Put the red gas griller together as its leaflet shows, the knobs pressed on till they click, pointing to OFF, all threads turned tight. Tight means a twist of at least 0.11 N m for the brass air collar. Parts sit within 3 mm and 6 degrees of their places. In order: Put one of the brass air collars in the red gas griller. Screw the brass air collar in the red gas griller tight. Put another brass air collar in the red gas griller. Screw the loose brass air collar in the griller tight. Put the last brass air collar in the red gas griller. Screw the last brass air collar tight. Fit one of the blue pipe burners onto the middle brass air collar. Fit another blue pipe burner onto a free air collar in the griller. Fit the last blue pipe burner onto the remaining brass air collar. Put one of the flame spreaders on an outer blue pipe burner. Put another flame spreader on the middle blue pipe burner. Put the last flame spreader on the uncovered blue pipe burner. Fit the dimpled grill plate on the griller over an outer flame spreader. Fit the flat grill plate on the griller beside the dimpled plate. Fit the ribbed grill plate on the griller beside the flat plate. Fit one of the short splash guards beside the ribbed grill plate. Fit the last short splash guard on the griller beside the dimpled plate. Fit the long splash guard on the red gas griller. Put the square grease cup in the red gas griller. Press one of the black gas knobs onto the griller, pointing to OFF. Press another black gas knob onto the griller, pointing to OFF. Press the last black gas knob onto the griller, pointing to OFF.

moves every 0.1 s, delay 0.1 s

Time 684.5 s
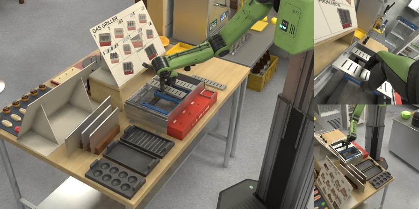C537 R509772645492599508554498584039t514520624i524573625m506574626r490543556e568710639

R503504498
R502507500499500501500
R501508500499500500500
R501506500499500498500
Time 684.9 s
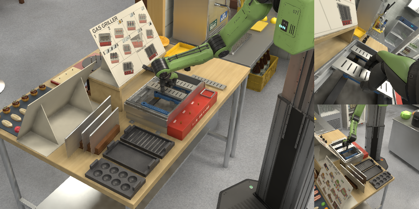C537 R509774645493599507555498584039t515520624i524573625m506574626r490543556e568710638

R500504499
R500504499499500498500
R500504500499500498500
R500504500499500498500
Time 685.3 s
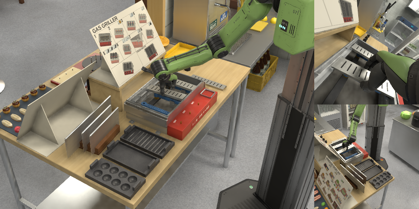C537 R509777645495600506555498584039t515520624i524573625m506574625r490543556e567710636

R499502500
R500501500500500499500
R500500500
hold
